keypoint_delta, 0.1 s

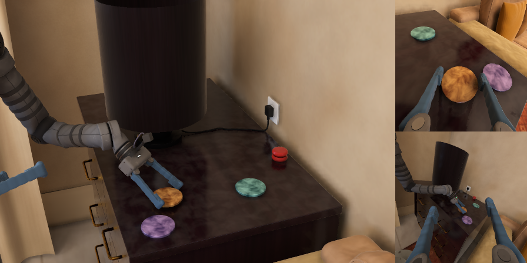R -389 566 889, 51 9 85, 79 -43 -43, 124. L -98 834 1199, 71 60 -38, -47 0 -88, 92. Camera 866, -1 46 89, 100 1 0

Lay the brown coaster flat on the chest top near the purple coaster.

R500500500 L495512501501500506496500486
